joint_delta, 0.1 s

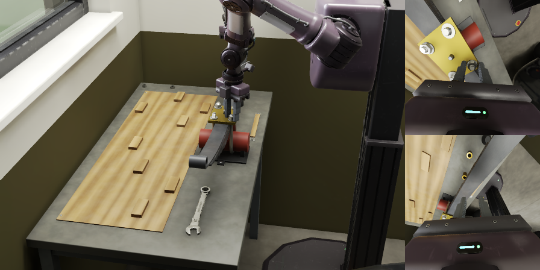R joints 124 65 -124 111 -80 25 9, 410 -286 253, -13 20 -97, -82 -57 -1, 29. L joints 122 10 -131 117 -47 13 -116, 379 44 170, 0 0 -100, -80 60 0, 29. Torso joints 776. Base. Camera 153 1669 988, 17 -86 -48, -98 -19 -1

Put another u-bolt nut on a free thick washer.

R486501505467513504535500 L517508510507492515501500 B500500500
